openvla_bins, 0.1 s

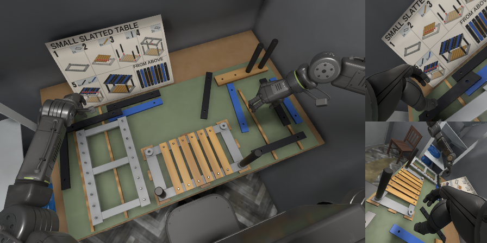R 258 -45 676, -2 39 92, -99 11 -7, 48, tips 12 9 105, 20 69 105, 5 70 106, -9 34 52, -18 33 48. L -369 -44 780, -2 38 92, 35 87 -35, 38, tips 13 -14 104, 20 -65 105, 6 -64 105, -9 -34 55, -19 -34 49. Base. Camera 847, 2 -38 -92

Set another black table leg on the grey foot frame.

131 109 136 128 133 142 153 128 128 128 128 128 128 128 128 128 128 128 128 128 128 128 128 128 128 128 128 128 120 128 128 128 128 128 128 128 128 128 128 128 128 128 128 128 128 128 128
